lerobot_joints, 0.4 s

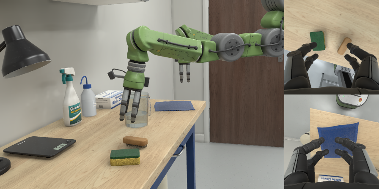R joints 5 -2 71 41 123 144 16, 542 -236 140, -1 0 -100, -20 98 1, 25, tips 18 -26 145, 18 16 144, -18 16 144, -18 -16 144. L joints 34 18 58 28 146 114 -145, 568 512 143, 20 7 -98, 28 -96 -1, 78, tips 18 47 146, 18 -47 147, -18 -47 147, -18 47 147. Torso joints 829. Camera 150 1498 423, 34 -92 -20, -94 -34 -5
{"right_j1.pos": 5.0, "right_j2.pos": -2.0, "right_j3.pos": 70.9, "right_j4.pos": 41.5, "right_j5.pos": 123.3, "right_j6.pos": 143.9, "right_j7.pos": 16.4, "right_grip.pos": 20, "right_thumb_x.pos": 18.4, "right_thumb_y.pos": -25.6, "right_thumb_z.pos": 145.3, "right_index_x.pos": 18.4, "right_index_y.pos": 15.9, "right_index_z.pos": 143.7, "right_middle_x.pos": -18.4, "right_middle_y.pos": 15.9, "right_middle_z.pos": 143.7, "right_ring_x.pos": -18.4, "right_ring_y.pos": -15.9, "right_ring_z.pos": 143.7, "left_j1.pos": 34.2, "left_j2.pos": 17.8, "left_j3.pos": 58.3, "left_j4.pos": 28.4, "left_j5.pos": 145.8, "left_j6.pos": 113.6, "left_j7.pos": -144.7, "left_grip.pos": 62, "left_thumb_x.pos": 18.4, "left_thumb_y.pos": 47.2, "left_thumb_z.pos": 146.4, "left_index_x.pos": 18.4, "left_index_y.pos": -46.6, "left_index_z.pos": 146.6, "left_middle_x.pos": -18.4, "left_middle_y.pos": -46.6, "left_middle_z.pos": 146.6, "left_ring_x.pos": -18.4, "left_ring_y.pos": 46.6, "left_ring_z.pos": 146.6, "t1.pos": 828.9}

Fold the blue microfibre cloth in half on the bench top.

{"right_j1.pos": 6.9, "right_j2.pos": 12.9, "right_j3.pos": 57.6, "right_j4.pos": 36.4, "right_j5.pos": 128.9, "right_j6.pos": 136.2, "right_j7.pos": 17.3, "right_grip.pos": 32, "right_thumb_x.pos": 18.4, "right_thumb_y.pos": -27.6, "right_thumb_z.pos": 146.3, "right_index_x.pos": 18.4, "right_index_y.pos": 27.9, "right_index_z.pos": 146.7, "right_middle_x.pos": -18.4, "right_middle_y.pos": 27.9, "right_middle_z.pos": 146.7, "right_ring_x.pos": -18.4, "right_ring_y.pos": -27.9, "right_ring_z.pos": 146.7, "left_j1.pos": 41.0, "left_j2.pos": 25.7, "left_j3.pos": 47.0, "left_j4.pos": 26.8, "left_j5.pos": 152.9, "left_j6.pos": 103.1, "left_j7.pos": -143.3, "left_grip.pos": 62, "left_thumb_x.pos": 18.4, "left_thumb_y.pos": 46.6, "left_thumb_z.pos": 147.2, "left_index_x.pos": 18.4, "left_index_y.pos": -47.0, "left_index_z.pos": 146.6, "left_middle_x.pos": -18.4, "left_middle_y.pos": -47.0, "left_middle_z.pos": 146.6, "left_ring_x.pos": -18.4, "left_ring_y.pos": 47.1, "left_ring_z.pos": 146.6, "t1.pos": 828.9}
